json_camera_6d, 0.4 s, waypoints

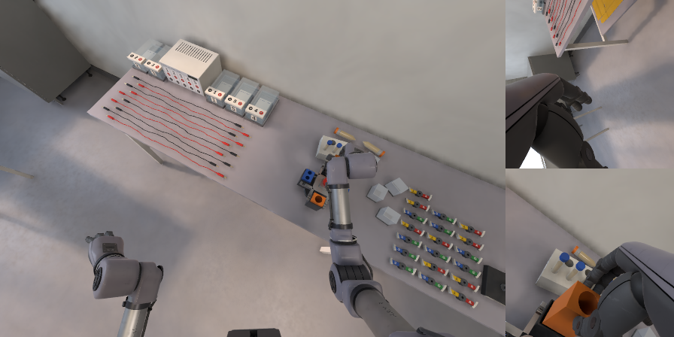R 347 -30 779, 0 36 93, 48 -82 31, 34, tips 15 22 124, 23 71 125, 5 71 125, -12 42 56, -28 40 51. L -449 276 595, -68 57 46, 24 77 -59, 96, tips 15 12 123, 26 -105 124, 5 -106 125, -16 -106 122, -40 -102 103. Base. Camera 916, 0 -36 -93
{"right": {"position": [0.347, -0.030, 0.779], "rotation": [-0.876, -0.451, 0.173, 0.483, -0.819, 0.311], "gripper": 0.034, "thumb": [0.015, 0.022, 0.124], "index": [0.023, 0.071, 0.125], "middle": [0.005, 0.071, 0.125], "ring": [-0.012, 0.042, 0.056], "little": [-0.028, 0.040, 0.051]}, "left": {"position": [-0.449, 0.276, 0.595], "rotation": [0.690, 0.293, 0.662, 0.242, 0.768, -0.592], "gripper": 0.096, "thumb": [0.015, 0.012, 0.123], "index": [0.026, -0.105, 0.124], "middle": [0.005, -0.106, 0.125], "ring": [-0.016, -0.106, 0.122], "little": [-0.040, -0.102, 0.103]}, "base": [0.000, 0.000, 0.000]}

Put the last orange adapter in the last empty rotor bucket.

{"right": {"position": [0.345, -0.022, 0.806], "rotation": [-0.876, -0.452, 0.169, 0.483, -0.821, 0.304], "gripper": 0.019, "thumb": [0.016, 0.039, 0.120], "index": [0.022, 0.060, 0.123], "middle": [0.005, 0.063, 0.122], "ring": [-0.011, 0.041, 0.057], "little": [-0.027, 0.040, 0.051]}, "left": {"position": [-0.449, 0.275, 0.595], "rotation": [0.691, 0.293, 0.661, 0.242, 0.768, -0.592], "gripper": 0.096, "thumb": [0.015, 0.012, 0.123], "index": [0.026, -0.105, 0.124], "middle": [0.005, -0.106, 0.125], "ring": [-0.016, -0.106, 0.122], "little": [-0.040, -0.102, 0.103]}, "base": [0.000, 0.000, 0.000]}
